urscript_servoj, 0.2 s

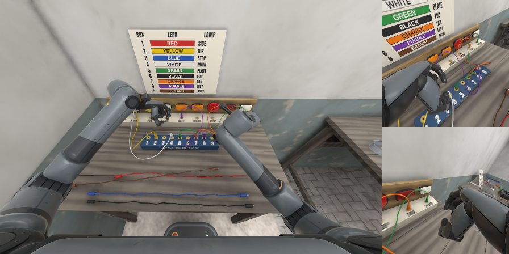R joints 13 26 -29 119 -23 -104 97, 548 -246 175, 39 -2 -92, 40 -90 20, 11, tips 17 28 107, 26 65 109, 6 44 75, -13 40 66. L joints 28 43 -20 116 64 -82 37, 544 122 195, -30 -35 -89, -92 34 18, 10, tips 17 -28 107, 26 -65 109, 6 -44 75, -13 -40 66. Torso joints 738. Base. Head 0 49. Camera 129 0 631, 66 0 -75, 0 -100 0
servoj([0.2269, 0.4514, -0.5124, 2.0770, -0.3938, -1.8217, 1.6869]) # right
rq_move(227) # right
set_thumb([0.017, 0.028, 0.107]) # right
set_index([0.026, 0.065, 0.109]) # right
set_middle([0.006, 0.044, 0.075]) # right
set_ring([-0.013, 0.040, 0.066]) # right
servoj([0.4813, 0.7584, -0.3516, 2.0210, 1.1240, -1.4361, 0.6416]) # left
rq_move(228) # left
set_thumb([0.017, -0.028, 0.107]) # left
set_index([0.026, -0.065, 0.109]) # left
set_middle([0.006, -0.044, 0.075]) # left
set_ring([-0.013, -0.040, 0.066]) # left
set_torso([0.738])
set_base([0.000, 0.000, 0.0000])
set_head([0.0000, 0.8495])

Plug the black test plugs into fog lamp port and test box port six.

servoj([0.1779, 0.5257, -0.5854, 2.2011, -0.4157, -1.9159, 1.5405]) # right
set_thumb([0.018, 0.028, 0.107]) # right
set_index([0.026, 0.066, 0.109]) # right
set_ring([-0.013, 0.041, 0.066]) # right
servoj([0.3415, 0.9036, -0.2970, 2.2158, 1.0302, -1.4813, 0.6736]) # left
set_index([0.025, -0.065, 0.109]) # left
set_ring([-0.013, -0.041, 0.066]) # left
set_base([0.000, 0.000, -0.0005])
set_head([0.0019, 0.8501])
